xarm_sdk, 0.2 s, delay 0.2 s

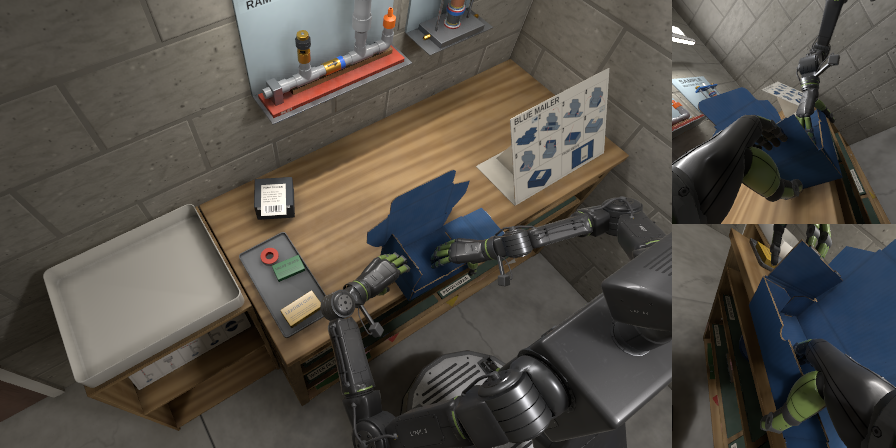R 386 -50 791, 7 4 -100, 70 71 8, 96, tips 16 -7 124, 21 105 124, 4 108 125, -12 107 122, -28 105 102. L 422 152 890, 7 -54 -84, -14 82 -55, 62, tips 15 -8 124, 21 -85 125, 4 -85 125, -13 -85 122, -27 -88 109. Base. Camera 98 551 1990, 43 -28 -86, -53 -85 0
right.set_servo_cartesian([386.4, -50.0, 791.2, 175.5, 1.5, 135.3])
right.set_gripper_position(850)
right.move_thumb(15.9, -6.8, 123.6)
right.move_index(21.4, 105.3, 124.0)
right.move_middle(4.1, 107.7, 124.7)
right.move_ring(-12.5, 106.7, 121.9)
right.move_little(-28.2, 104.5, 102.1)
left.set_servo_cartesian([421.8, 151.5, 889.6, -146.7, -1.0, -170.8])
left.set_gripper_position(549)
left.move_thumb(15.1, -8.0, 124.4)
left.move_index(21.1, -85.1, 125.5)
left.move_middle(3.7, -84.9, 125.4)
left.move_ring(-12.5, -85.4, 121.8)
left.move_little(-27.5, -87.6, 109.5)
base.move(0.0, 0.0, 0.0)

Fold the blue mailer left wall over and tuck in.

right.set_servo_cartesian([382.2, -52.8, 776.1, 179.8, 0.8, 135.5])
right.set_gripper_position(738)
right.move_thumb(14.9, -6.8, 123.5)
right.move_index(21.4, 105.4, 124.0)
right.move_middle(5.1, 99.1, 127.7)
right.move_ring(-12.4, 105.9, 121.9)
right.move_little(-28.1, 104.7, 102.2)
left.set_servo_cartesian([428.0, 116.6, 882.4, -161.4, -0.3, -179.3])
left.move_thumb(15.1, -9.0, 124.3)
left.move_index(21.3, -87.2, 125.5)
left.move_middle(3.7, -85.1, 125.5)
left.move_ring(-12.5, -85.6, 121.8)
base.move(-0.1, 0.0, 0.0)
